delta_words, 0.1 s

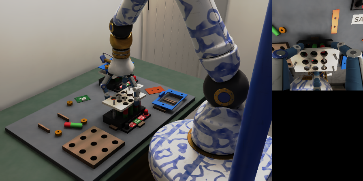R -44 529 922, 0 100 -2, 94 0 33, 99, tips 0 -50 147, 46 22 147, -63 33 147. Base. Camera 630, 1 48 88, 100 -2 0

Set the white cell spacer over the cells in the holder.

R right 1 down 5 near 1 close 15t500504500i479498497m525493502 B500500500
